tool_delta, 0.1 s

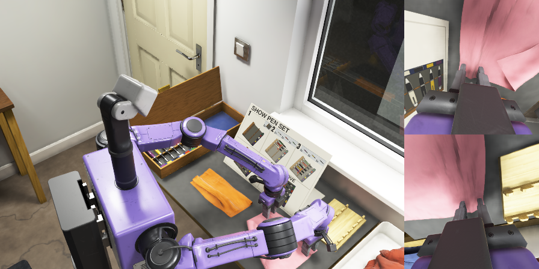R 387 1295 837, 1 100 0, 81 -1 58, 27. L 264 1295 1003, 0 100 0, -76 0 -65, 28. Base. Camera 1309, 0 66 75, 100 0 0

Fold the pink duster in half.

R499497505501500500490 L500503506500500500490 B500500500
